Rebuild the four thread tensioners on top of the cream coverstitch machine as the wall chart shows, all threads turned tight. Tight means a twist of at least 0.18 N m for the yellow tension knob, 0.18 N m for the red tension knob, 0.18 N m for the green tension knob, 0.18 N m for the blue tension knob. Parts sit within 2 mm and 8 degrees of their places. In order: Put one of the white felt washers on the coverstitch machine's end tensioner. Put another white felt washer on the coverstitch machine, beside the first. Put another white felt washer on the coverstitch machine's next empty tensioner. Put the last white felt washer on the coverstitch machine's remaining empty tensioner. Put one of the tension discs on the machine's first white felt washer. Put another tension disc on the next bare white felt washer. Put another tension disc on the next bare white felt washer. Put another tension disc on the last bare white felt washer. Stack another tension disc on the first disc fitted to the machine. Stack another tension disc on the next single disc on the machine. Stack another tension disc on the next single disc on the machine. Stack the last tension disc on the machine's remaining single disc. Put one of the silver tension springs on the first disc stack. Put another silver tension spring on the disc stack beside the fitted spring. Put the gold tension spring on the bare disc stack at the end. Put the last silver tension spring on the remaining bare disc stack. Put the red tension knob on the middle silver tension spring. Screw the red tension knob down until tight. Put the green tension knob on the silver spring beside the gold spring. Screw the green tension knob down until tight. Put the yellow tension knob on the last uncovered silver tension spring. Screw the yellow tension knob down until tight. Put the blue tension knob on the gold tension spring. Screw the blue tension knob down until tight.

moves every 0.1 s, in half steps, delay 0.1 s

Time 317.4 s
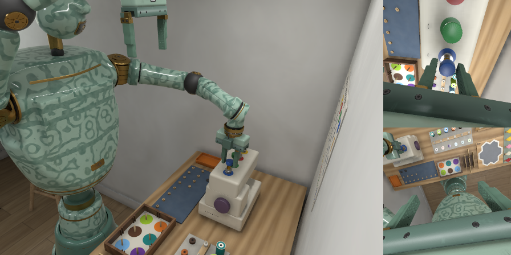C527 R476536418505600497450500413110e413510389 L542644456500600500582500443035e506587518

hold
hold
hold
L498500500500508500500
L498500500500544500500
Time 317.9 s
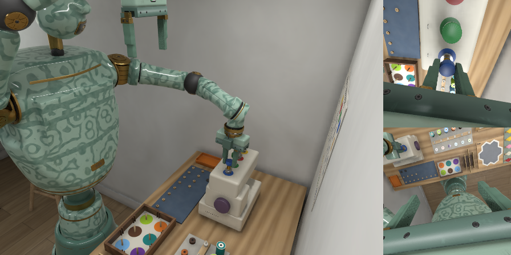C527 R476536417505600497450500413110e413510389 L542644456500600500582500442027e506587518

L498500500500584500500
L498500500500606498500
L498500500500608498500
L498498500500610498500
L498498500500610498500
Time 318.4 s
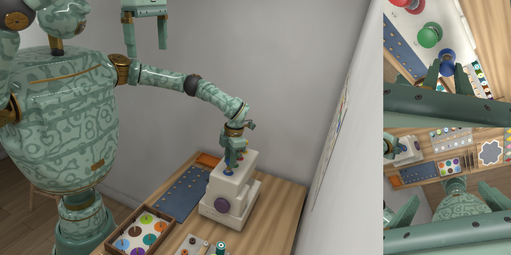C527 R476536417505600497450500413110e413510389 L542644456500600500524500403027e506589518

L498498500500610498500
L498498500498608498500
L498498500498610498500
L498498500498610498500
L498498500500610498500
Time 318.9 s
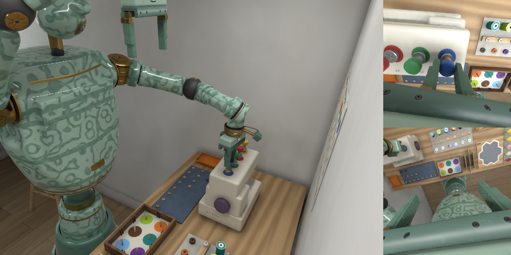C527 R476536417505600497450500413110e413510389 L542644456500600500431500428027e505593517

L498498500500610498500
L498498500500610498500e492524495
L498498500500608498500
L498498500498608496500
L498498500498610496500
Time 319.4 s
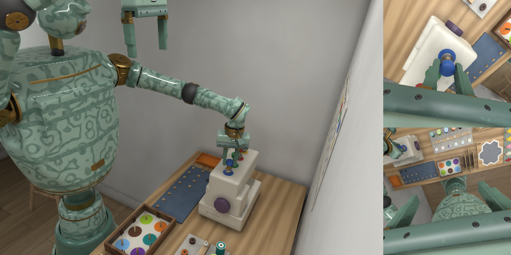C527 R476536417505600497450500413110e413510389 L542644456499600500402499520027e504598515

L498498500498610496500
L498498500498610496500
L498498500498610496500
L498498500498608496500
L498498500498608498500
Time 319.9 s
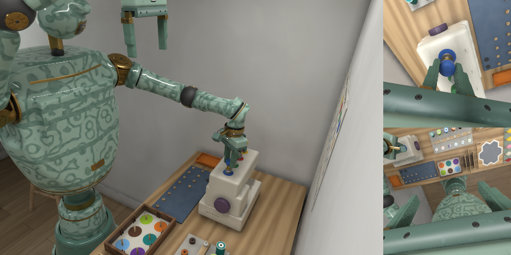C527 R476536417505600497450500413110e413510389 L542644456500600500464499593027e503601514

L498498500498610498500
L498498500498610498500
L498496500498610498500e491520491
L498496500498610498500
L498496500498610498500
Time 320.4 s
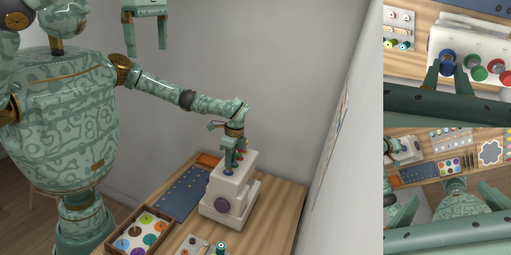C527 R476536417505600497450500413110e413510389 L542645456500600501559500581027e501605512

L498496500498610498500
L498496500500604498500
L500496500500566498500
L500496500500524498500
hold
